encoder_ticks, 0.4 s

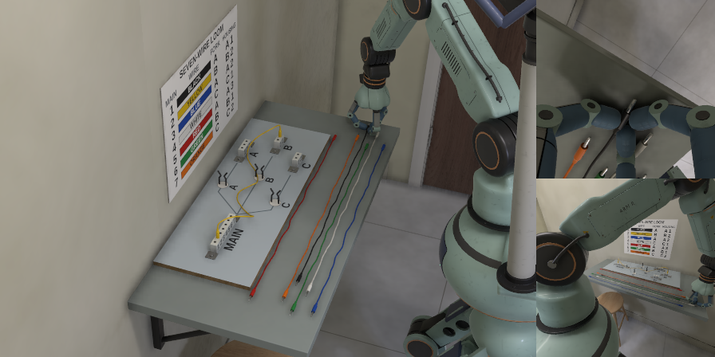R joints 47 48 92 10 36 123, 345 -408 -1, 0 0 -100, -100 -3 0, 9, tips 0 -14 132, 10 6 132, -9 6 132. Torso joints 274. Base. Camera -9 1444 1254, 26 -75 -61, -94 -34 2
2585,2596,3089,2162,2452,3450,9,0,-14,132,10,6,132,-9,6,132,274,0,0,2048

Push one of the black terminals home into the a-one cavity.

2583,2593,3090,2158,2456,3442,0,0,-9,130,7,4,130,-6,4,130,274,0,0,2048
